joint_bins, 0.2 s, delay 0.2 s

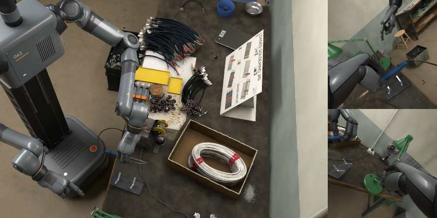R joints -10 16 -6 122 17 -57 -1, 527 -259 956, 25 6 -97, 95 20 26, 0, tips 35 77 94, 30 110 121, 6 40 64, -13 37 60. L joints 42 37 -51 93 73 -51 -24, 584 5 950, 2 -12 -99, -33 93 -12, 12, tips 18 -32 123, 25 -61 124, 6 -61 124, -14 -59 121. Torso joints 768. Base. Camera 1079 -409 2322, -32 44 -84, 76 64 4

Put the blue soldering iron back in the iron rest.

128 128 128 128 128 128 128 0 128 128 128 128 128 128 128 128 128 128 128 128 127 102 139 80 165 136 65 0 128 128 128 128 128 128 128 128 128 128 128 128 128 128 128 128
